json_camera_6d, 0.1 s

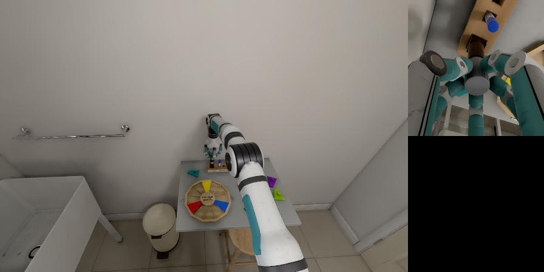R 51 116 1040, 0 79 61, -44 55 -71, 26, tips 0 -20 147, 20 -7 147, 13 18 147, -13 17 147, -19 -6 147. Base. Camera 1651, 0 -79 -61
{"arm": {"position": [0.051, 0.116, 1.040], "rotation": [0.898, 0.272, -0.346, -0.440, 0.550, -0.710], "gripper": 0.026, "thumb": [0.000, -0.020, 0.147], "index": [0.020, -0.007, 0.147], "middle": [0.013, 0.018, 0.147], "ring": [-0.013, 0.017, 0.147], "little": [-0.019, -0.006, 0.147]}, "base": [0.000, 0.000, 0.000]}

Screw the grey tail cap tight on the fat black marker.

{"arm": {"position": [0.051, 0.116, 1.040], "rotation": [0.898, 0.273, -0.346, -0.441, 0.550, -0.709], "gripper": 0.009, "thumb": [0.000, -0.014, 0.147], "index": [0.014, -0.005, 0.147], "middle": [0.009, 0.013, 0.147], "ring": [-0.009, 0.012, 0.147], "little": [-0.014, -0.004, 0.147]}, "base": [0.000, 0.000, 0.000]}
